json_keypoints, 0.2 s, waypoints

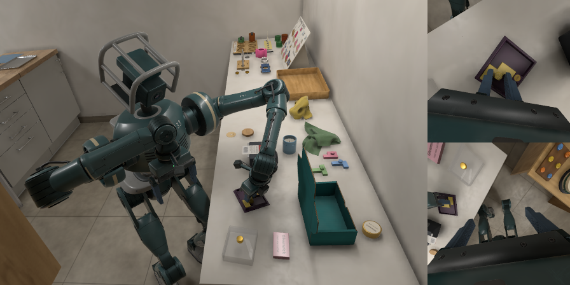R 352 -103 244, 0 0 -100, 0 -100 0, 110. L 379 163 34, -33 -1 -94, -3 100 0, 25. Base. Camera 952 -368 851, -67 46 -58, 63 77 -11
{"right": {"points": [352.2, -103.0, 364.3, 352.2, -37.9, 244.3, 352.2, -167.9, 244.2]}, "left": {"points": [419.4, 163.5, 146.7, 378.4, 185.1, 33.7, 379.9, 139.9, 33.6]}, "base": [0.0, 0.0, 0.000]}

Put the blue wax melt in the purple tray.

{"left": {"points": [419.4, 163.5, 149.8, 378.3, 187.6, 36.8, 380.0, 137.4, 36.6]}, "base": [-0.1, 0.0, 0.000]}
